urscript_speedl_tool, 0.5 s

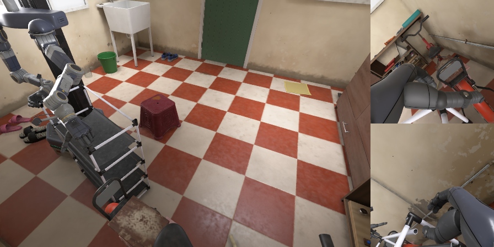R -897 676 932, 73 -1 -68, -68 0 -73, 34, tips 15 22 124, 23 71 126, 6 72 126, -10 40 66, -21 39 60. L -432 631 529, 18 97 -16, -74 24 63, 53, tips 89 1 100, 21 -67 125, 4 -67 125, -10 -41 66, -21 -39 60. Base. Camera 1392, 1 67 74, 100 -1 0

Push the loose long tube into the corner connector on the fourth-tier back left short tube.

speedl(in_tool([0.001, 0.001, 0.057, 0.01, 0.00, 0.02]), a=5) # right
rq_move(164) # right
set_thumb([0.000, 0.000, 0.000]) # right
set_index([0.000, 0.000, 0.000]) # right
set_middle([0.000, 0.000, 0.000]) # right
set_ring([0.000, 0.000, 0.000]) # right
set_little([0.000, 0.000, 0.000]) # right
speedl(in_tool([0.001, 0.021, 0.052, 0.00, 0.00, 0.00]), a=5) # left
rq_move(115) # left
set_thumb([0.000, 0.000, 0.000]) # left
set_index([0.000, 0.000, 0.000]) # left
set_middle([0.000, 0.000, 0.000]) # left
set_ring([0.000, 0.000, 0.000]) # left
set_little([0.000, 0.000, 0.000]) # left
set_base([0.000, 0.000, 0.000])
